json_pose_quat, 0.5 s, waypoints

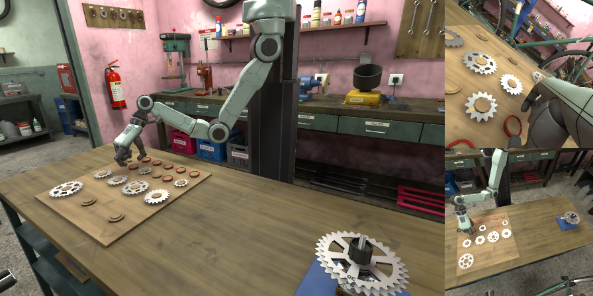R 433 -492 31, 2 0 -100, 97 -26 2, 31, tips 21 22 130, 21 91 132, 8 52 90, -13 48 80. Base. Camera 1150 226 450, -86 -36 -37, -36 93 -5
{"arm": {"position": [0.433, -0.492, 0.031], "rotation": [0.007, 0.794, 0.608, 0.005], "gripper": 0.031, "thumb": [0.021, 0.022, 0.130], "index": [0.021, 0.091, 0.132], "middle": [0.008, 0.052, 0.090], "ring": [-0.013, 0.048, 0.080]}, "base": [0.000, 0.000, 0.000]}

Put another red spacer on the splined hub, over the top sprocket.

{"arm": {"position": [0.434, -0.491, 0.012], "thumb": [0.021, 0.021, 0.130]}}
